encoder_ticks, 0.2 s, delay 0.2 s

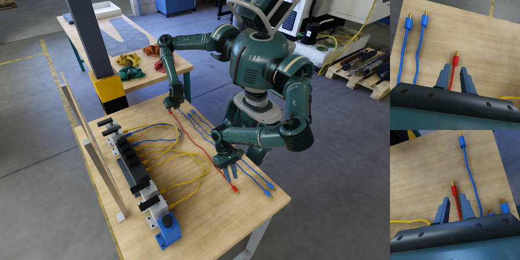R joints 85 47 -115 116 -113 96 -13, 363 -287 57, -3 -49 -87, -100 4 1, 25. L joints 92 42 -123 114 -112 90 -15, 385 282 56, 3 50 -86, 100 -5 1, 25. Torso joints 475. Base. Camera 796 648 870, -38 -60 -70, -83 55 -2
3018,2578,743,3371,767,3135,1899,25,3093,2524,649,3345,775,3068,1873,25,475,0,0,2048

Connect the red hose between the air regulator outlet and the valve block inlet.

2981,2594,719,3334,717,3087,1878,25,3055,2542,628,3307,731,3020,1857,25,475,0,0,2048
